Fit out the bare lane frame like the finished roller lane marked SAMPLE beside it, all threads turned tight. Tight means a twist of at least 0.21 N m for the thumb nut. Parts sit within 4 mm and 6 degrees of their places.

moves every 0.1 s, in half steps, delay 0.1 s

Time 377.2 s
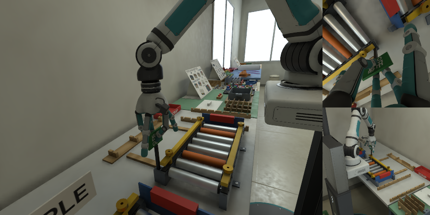C518 R489566364499600494415502553003t500492646i596469642m505508647r494508648l411471645e570442382

R505522493506500502500t498515490m488483486
R506530492506500502500t498515490
R505528493506500502500t498515490r508492494
R503522497t498515490
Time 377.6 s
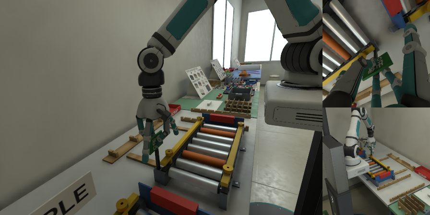C518 R489571363498600497415499552003t500492646i596469642m505508647r494509647l411471645e568443380

R504516500t498515490
R504510502t498515490
Rt498515490
Rt498515490
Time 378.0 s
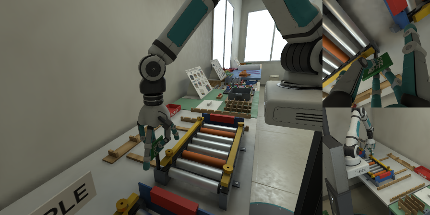C518 R489575363497600499415498553003t500492646i596469642m505508647r493509647l411471645e566445379

Rt498515490
Rt498511493m491487490r506494496
Rt500504498m497495497r502498499
Rt500499500m500501500r500501500
hold
Rm500500499r500501499
Rt500499499m500500499r500501499
Rt500497499m501502499r498502499
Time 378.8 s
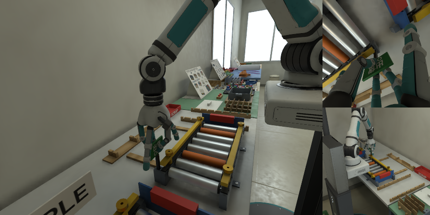C518 R489575363497600499415498553007t500490646i596469642m506510647r492510648l411471645e566445379

Rt500492500i505498496m504505500r497505500l492498496
Rt500489501i509497494m506507500r495507500l487496492
Rt500489501i513496490m507509500r494508500l487496492
Rt500489500i510497492m507509500r494509499l487496491
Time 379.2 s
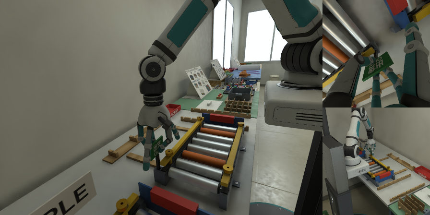C518 R489575363497600499415498553019t500482646i600467639m510513647r490514647l404469642e566445379

Rt500489500i508498493m507510500r494509500l489496492
Rt500489500m507510500r493509500l491497493
Rt500489500i503499497m507510500r493509500
Rt500489500m507510500r493510500l498499498
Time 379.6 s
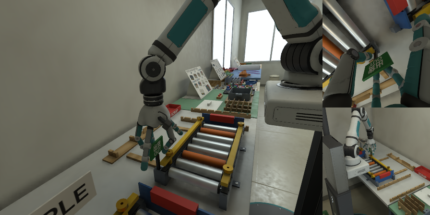C518 R489575363497600499415498553045t500468646i611464631m518524646r482524647l390464631e566445379

Rt500489500m507510500r493510500
Rt500489500m507509500r493510500
Rt500489500m507509500r493510500l499500499
Rm505507500
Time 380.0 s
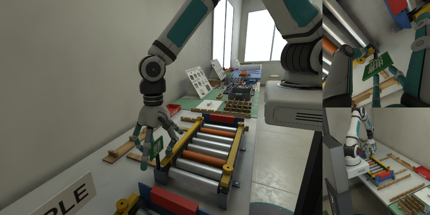C518 R489575363497600499415498553073t500454646i612464629m526536646r474536647l388464630e566445379

hold
Rl498499498
hold
hold
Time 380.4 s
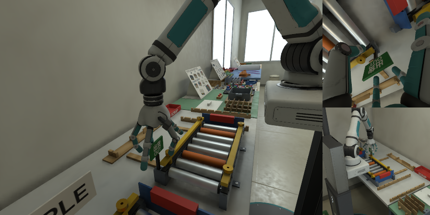C518 R489575363497600499415498553089t500447646i612464629m531542646r469542647l388464630e566445379

Rl499500499
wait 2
R502494501
R502474501
R504450500
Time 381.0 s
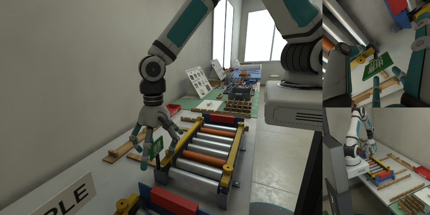C518 R489575363497600499415498553089t500447646i612464629m531543646r469543647l389464631e566445379

R506426500
R511412500
R529414503502500496500
R550430506502500494500
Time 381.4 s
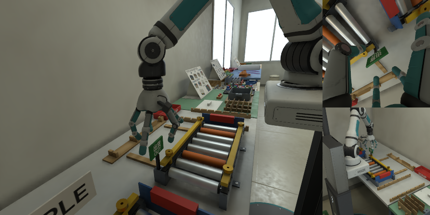C518 R490561363497600499415498553089t500447646i612464629m531543646r469543647l389464631e574439381

R550454504
R540474502502500496500
R523490501
hold
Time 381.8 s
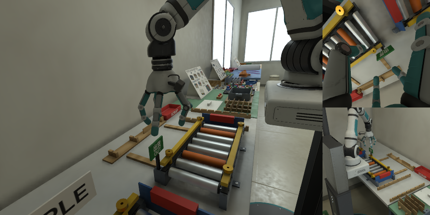C518 R499550363499600500415499553089t500447646i612464629m531543646r469543647l389464631e584433382

hold
hold
hold
hold
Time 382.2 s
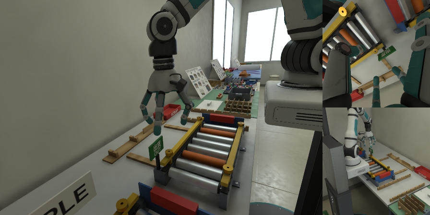C518 R500550363500600500415500553089t500447646i612464629m531543646r469543647l389464631e584433382

hold
hold
hold
hold
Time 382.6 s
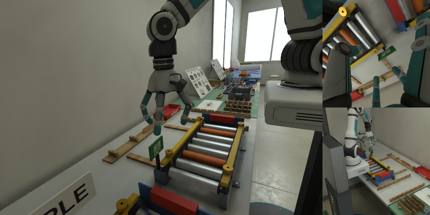C518 R500550363500600500415500553089t500447646i612464629m531543646r469543647l389464631e584433382

hold
hold
hold
hold
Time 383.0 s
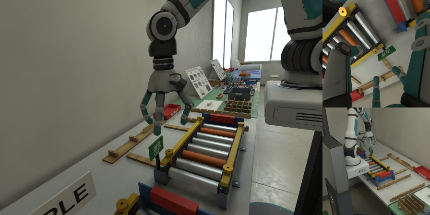C518 R500550363500600500415500553089t500447646i612464629m531543646r469543647l389464631e584433382

done
